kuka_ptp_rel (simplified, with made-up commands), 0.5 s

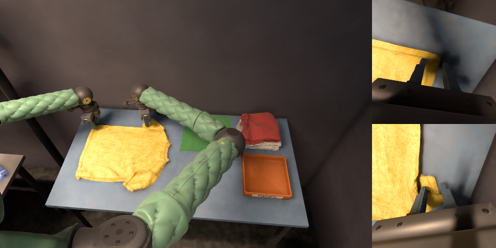R joints 65 46 -76 92 72 -86 -49, 831 -284 31, 0 0 -100, 100 7 0, 30. L joints 83 20 -102 80 85 -74 -42, 855 -17 29, 0 0 -100, 97 -24 0, 36. Torso joints 688. Base. Camera -86 -366 1097, 63 -9 -77, -15 -99 -1

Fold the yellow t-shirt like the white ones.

R: PTP_REL {A1 -1.01, A2 -0.46, A3 -0.28, A4 -0.90, A5 -0.78, A6 1.11, A7 -0.28}
L: PTP_REL {A1 -1.02, A2 -0.34, A3 -0.17, A4 -0.90, A5 -0.65, A6 0.68, A7 -0.32}
